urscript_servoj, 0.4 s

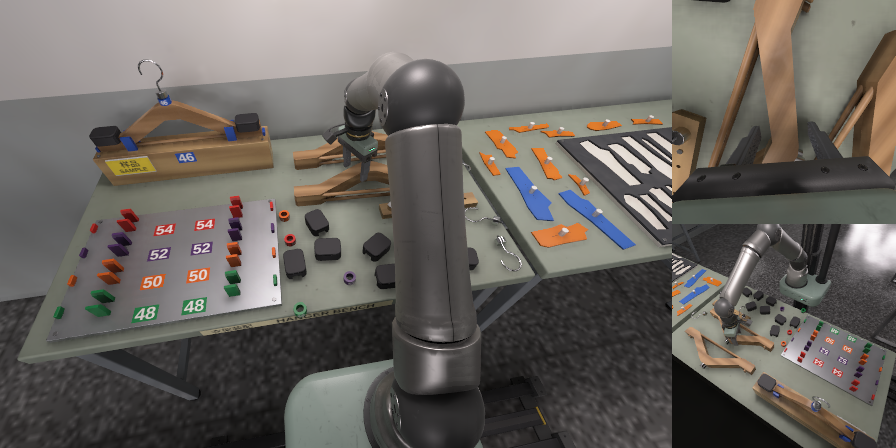R joints 4 42 2 81 -1 57 -119, 645 -24 43, 0 0 -100, 88 47 0, 65. Torso joints 422. Base. Camera 7 138 627, 61 -10 -79, -16 -99 0
servoj([0.0666, 0.7331, 0.0387, 1.4087, -0.0252, 1.0018, -2.0807])
rq_move(104)
set_torso([0.422])
set_base([0.000, 0.000, 0.0000])

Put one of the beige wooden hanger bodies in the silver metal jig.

servoj([0.0674, 0.7437, 0.0400, 1.4207, -0.0268, 0.9780, -2.0793])
